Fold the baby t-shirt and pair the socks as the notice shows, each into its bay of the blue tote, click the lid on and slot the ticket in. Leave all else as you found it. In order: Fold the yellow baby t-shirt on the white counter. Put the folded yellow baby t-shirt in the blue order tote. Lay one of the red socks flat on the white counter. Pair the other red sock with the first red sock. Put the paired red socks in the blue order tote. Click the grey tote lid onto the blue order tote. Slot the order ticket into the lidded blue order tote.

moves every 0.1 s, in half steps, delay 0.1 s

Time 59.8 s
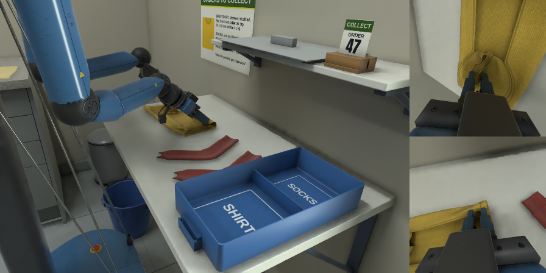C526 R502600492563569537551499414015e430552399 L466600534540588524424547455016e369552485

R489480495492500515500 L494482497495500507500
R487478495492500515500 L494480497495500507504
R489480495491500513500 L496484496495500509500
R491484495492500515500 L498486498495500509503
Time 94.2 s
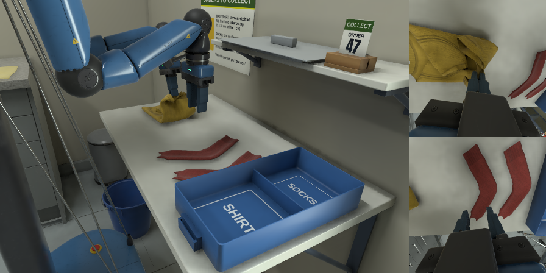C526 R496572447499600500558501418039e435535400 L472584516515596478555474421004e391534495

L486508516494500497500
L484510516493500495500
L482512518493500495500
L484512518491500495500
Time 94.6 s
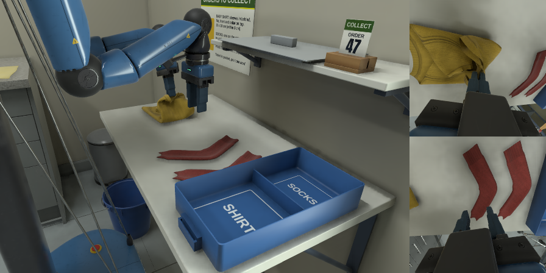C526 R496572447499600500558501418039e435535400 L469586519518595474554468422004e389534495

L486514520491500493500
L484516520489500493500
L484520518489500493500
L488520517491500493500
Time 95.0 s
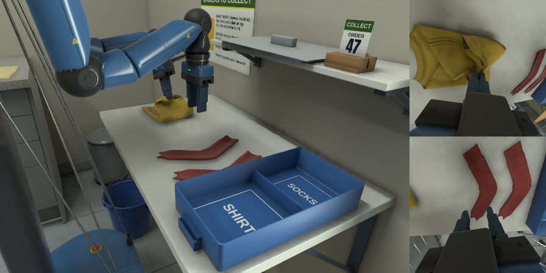C526 R496572447499600500558501418039e435535400 L465589523522592467552460425004e387535496

L488520517491500493500
L490518515491500493500
L492516515491500495500
L492514515493500495500
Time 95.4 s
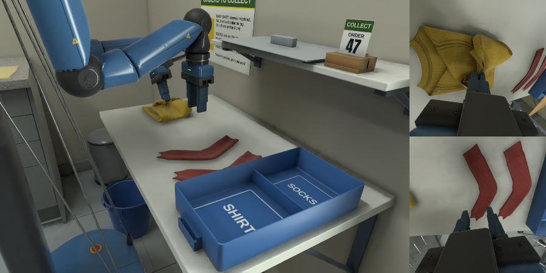C526 R496572447499600500558501418039e435535400 L463593527527588460550452428004e387534498

L493514513493500495500
L493514511494500497500
L495512511494500497500
L497510510496500496500
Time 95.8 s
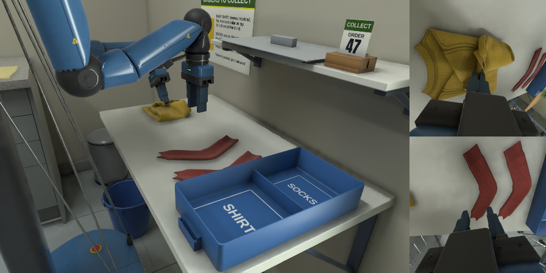C526 R496572447499600500558501418039e435535400 L461597530530584456548446431004e388534500

L497508508496498496500
L499508506496500496500
L499506506496500496500
hold
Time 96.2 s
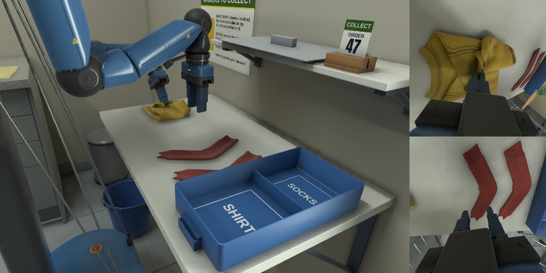C526 R496572447499600500558501418039e435535400 L461599532532582453547443433004e389534502

hold
hold
hold
hold
R491500513500500500505
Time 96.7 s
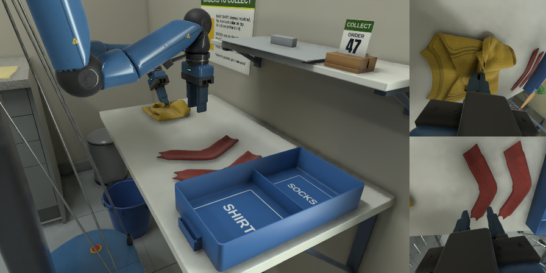C526 R496572447499600500558501418039e435535400 L461599533533581452547442434004e389533503

R483500526500500500510 L500500500
R478500535
R476500539500500500509
R475502545
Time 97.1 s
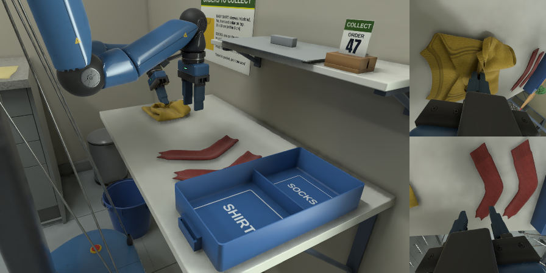C526 R492572453500600500557500418054e436535401 L461599533533581452547442434004e389533503

R473502547500500500507
R469500550
R468500552500500500507
R468502554
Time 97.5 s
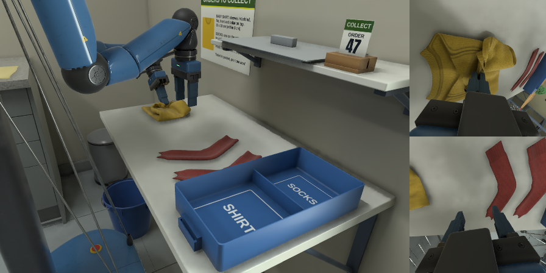C526 R486572464500600500557500418068e436534404 L461599533533581452547442434004e389533503

R468502554500500500506
R468500554
R470500552502500500506
R471500550
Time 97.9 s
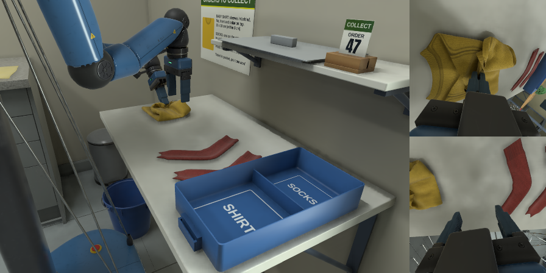C526 R479573476500600499557499418080e438533410 L461599533533581452547442434004e389533503

R471502548500500500506
R473502545
R475500541500500500503
R478500537
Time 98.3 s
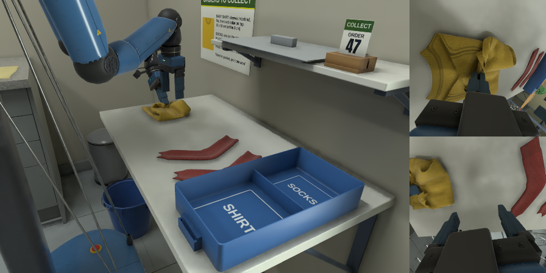C526 R473573486501600499557499418090e438532416 L461599533533581452547442434004e389533503

R481500530
R490500517
hold
hold
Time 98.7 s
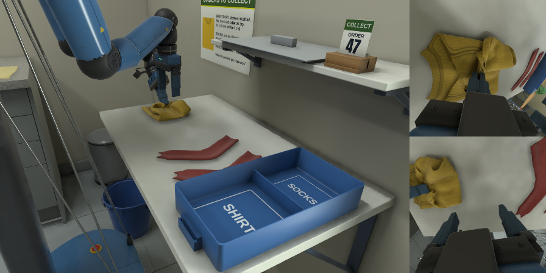C526 R470573492501600499557499418089e439531420 L461599533533581452547441434004e389533503

hold
hold
hold
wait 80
L498496502
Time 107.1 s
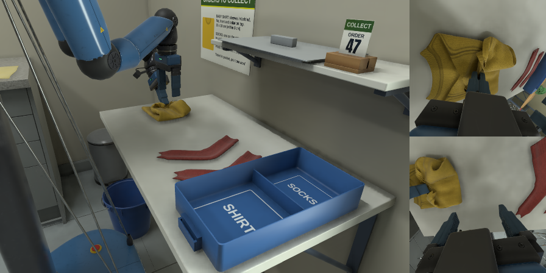C526 R470573491500600499557499418089e439531420 L461599533533581452547441434004e389533503

L496492504498500498500
L495490507
L495490507498500498500
L493490507498500498500
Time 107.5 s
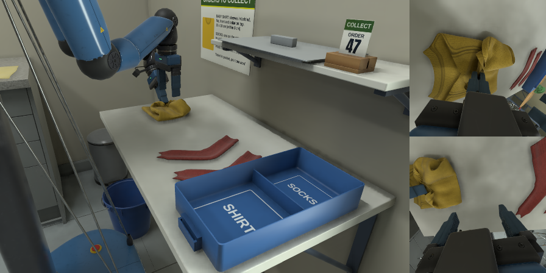C526 R470573491500600499557499418089e439531420 L460598534534580451546440434004e389533503

L493492509498502498500
L493494509498502498500
L493496509498500498500
L493498509498500498500
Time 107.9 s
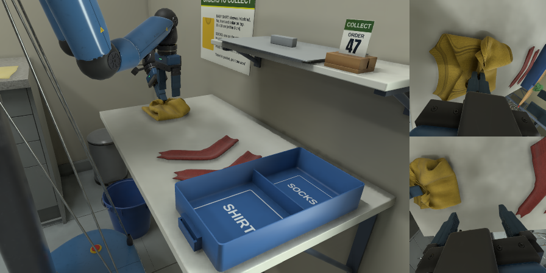C526 R470573491500600499557499418089e439531420 L459596536535579449545439435004e389533504

L493500509496500496500
L493502509
L493504509496500498500
L493504509496500498500
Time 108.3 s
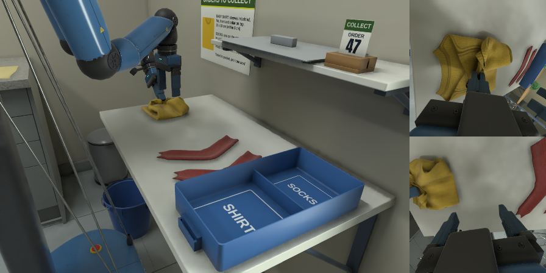C526 R470573491500600499557499418089e439531420 L457596538536577447544436436004e389533506

L493506509498500496500
L493506507498500496500
L495508507
L497508506498500498500
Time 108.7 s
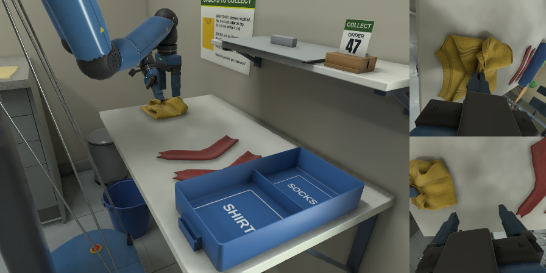C526 R470573491500600499557499418089e439531420 L456598539538575446542434438004e390532508

L496508504
hold
hold
hold
hold
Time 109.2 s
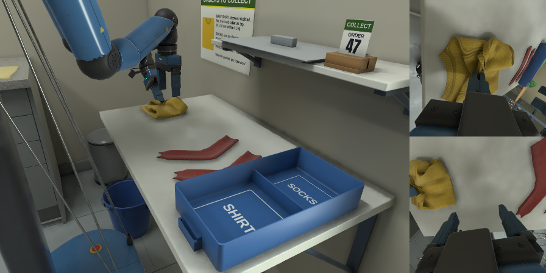C526 R470573491500600499557499418089e439531420 L455599540538574445542433439004e390532509

L498500500498500500500
L500500500498500500515
L500498500500500500504
L500498500500500500506
hold
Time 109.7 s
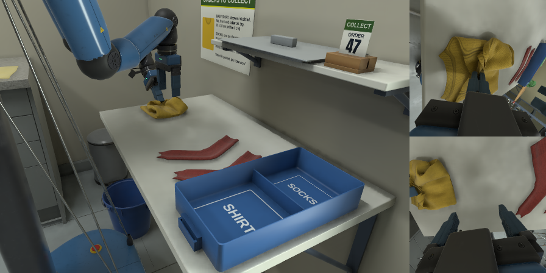C526 R470573491500600499557499418089e439531420 L455599540538574445542433439004e390532509

L500498500
hold
hold
hold
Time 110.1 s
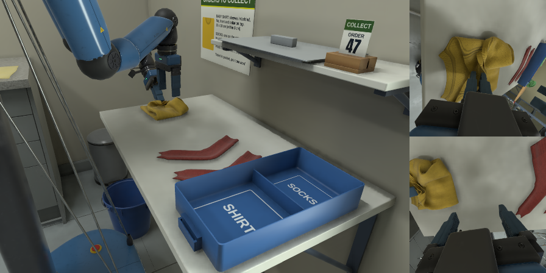C526 R470573491500600499557499418089e439531420 L455599540538574444542433439010e390532509

L500498500500500500506
hold
hold
hold
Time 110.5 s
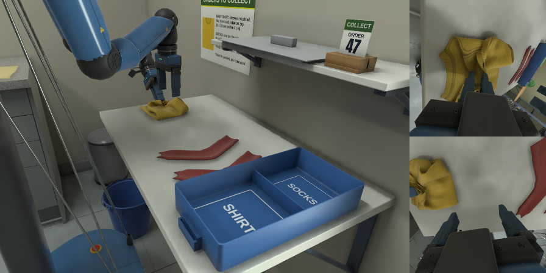C526 R470573491500600499557499418089e439531420 L455599540538574444542433439016e390532509

L498498500502500502500
L496498504506500503500
L495496509509500505500
L491496513509500507500
L490496515509500507503
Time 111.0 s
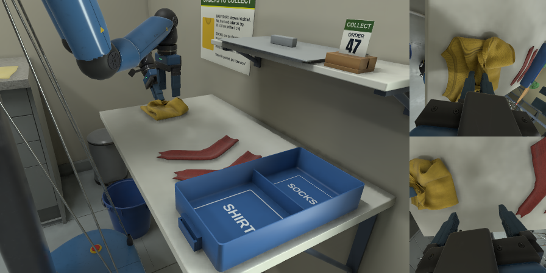C526 R470573491500600499557499418089e439531420 L454598541536577448544436437016e390532508

L490494515511500507500
L491494513509500507504
L493494509509500507500
L494492505511500507500
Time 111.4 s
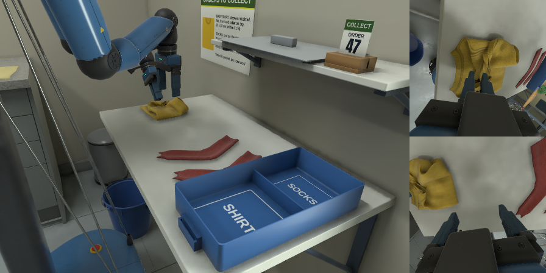C526 R470573491500600499557499418089e439531420 L452597545532582453547443432020e389533508

L496488500515500510500
L498482498517500512497
L499478494517500512500
L499476492516500512500
